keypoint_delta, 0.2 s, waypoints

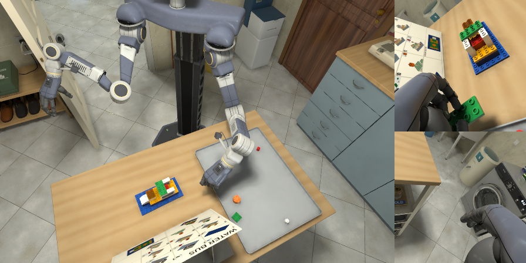R -594 804 699, 0 100 0, -36 0 -93, 96, tips 15 -12 123, 21 106 124, 4 106 125, -13 107 122, -28 104 102. L 92 905 380, 0 100 0, 81 0 59, 8, tips 18 -31 106, 18 -63 107, 7 -45 66, -10 -42 58, -22 -41 53. Base. Camera 1845, 3 82 58, 100 -4 0

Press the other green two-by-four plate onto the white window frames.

R500500500500500500500500500 L449491494492500493503500504t500498499i500503499m500500500r500500500l501500499 B500500500
